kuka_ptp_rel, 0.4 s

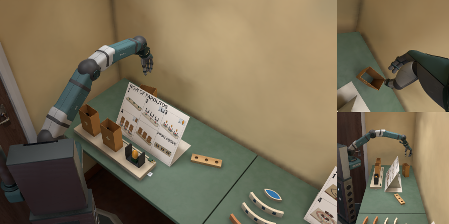R joints 44 47 56 51 -15, 561 -481 281, -24 2 -97, 82 -53 -21, 29, tips 15 25 124, 24 69 125, 7 69 125. Torso joints 688. Base. Camera -937 -309 1451, 70 -14 -70, -18 -98 2

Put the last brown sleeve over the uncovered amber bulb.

PTP_REL {A1 -0.16, A2 6.76, A3 -0.16, A4 -6.41, A5 -0.47}
GRIP(28.9)
